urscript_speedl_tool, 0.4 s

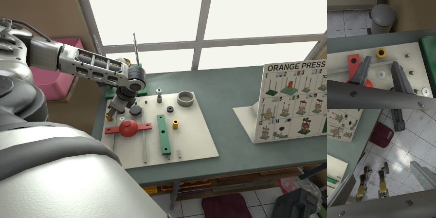R 466 132 130, 0 100 0, 75 0 -66, 110. L -202 455 409, -56 82 13, 23 0 97, 41. Base. Head 41 48. Camera 539, 0 74 67, 100 0 0

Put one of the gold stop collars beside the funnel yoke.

speedl(in_tool([0.000, 0.000, 0.000, 0.00, 0.00, 0.00]), a=5) # right
rq_move(0) # right
speedl(in_tool([0.000, -0.004, 0.027, 0.00, 0.00, 0.00]), a=5) # left
rq_move(160) # left
set_base([0.000, 0.000, 0.000])
set_head([0.00, 0.00])
